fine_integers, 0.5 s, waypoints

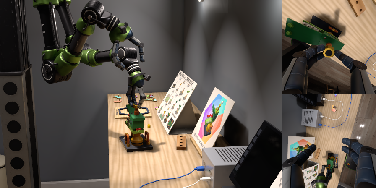R 423 -465 444, 33 -23 -92, -93 -26 -27, 65, tips 0 -42 145, 12 41 147, -12 41 146. L 459 -206 211, 0 -1 -100, 52 -85 0, 23, tips 0 22 145, 12 -18 147, -12 -18 146. Base. Camera 327 -1887 650, 9 97 -23, 100 -9 -1
42335,-46494,44387,-23895,18941,-6411,6545,0,-4181,14522,1152,4088,14650,-1152,4058,14637,45905,-20640,21073,30189,8526,-40,2287,0,2152,14546,1152,-1850,14683,-1152,-1841,14634,0,0,0

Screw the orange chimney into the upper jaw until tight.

42372,-46507,44366,-23900,18942,-6421,6564,0,-4207,14524,1152,4167,14649,-1151,4108,14636,45915,-20557,20959,30849,-6085,-21,524,0,473,13875,1151,-631,14276,-1151,-670,14219,1,8,-1
